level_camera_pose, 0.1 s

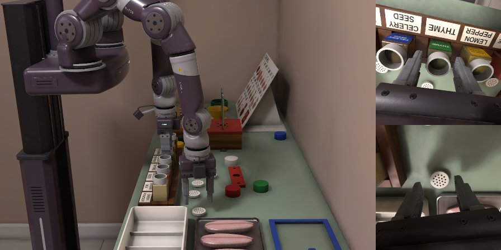R 10 598 1195, -1 100 0, 99 1 13, 56. L -85 555 1453, -1 100 1, 4 -1 100, 56. Base. Camera 649, -1 31 95, 100 3 0
R503650549499600500599501513056 L479639613499600501504499600056 B500500500

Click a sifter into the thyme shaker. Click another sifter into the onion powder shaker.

L479636613
